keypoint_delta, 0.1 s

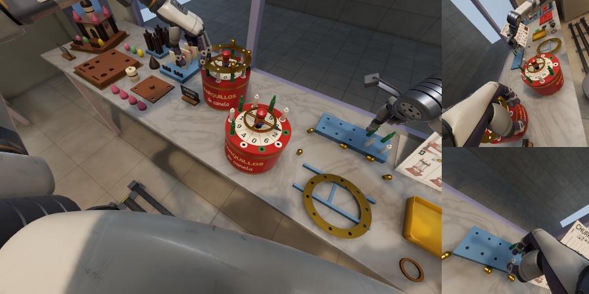R 474 414 353, 4 100 5, 71 -6 70, 9, tips 15 30 124, 15 65 126, 6 43 73, -10 40 66, -22 39 60. L -81 275 466, 0 100 0, -100 0 0, 33, tips 15 -22 125, 24 -71 126, 6 -71 125, -10 -40 66, -21 -39 60. Camera 550, 0 84 55, 100 0 0

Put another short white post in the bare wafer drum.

R546524498500500501506499494t500500500i500499500m500500500r500500500l500500500 L500500500504501501495501500t500500500i500500500m500500500r500500500l500500500
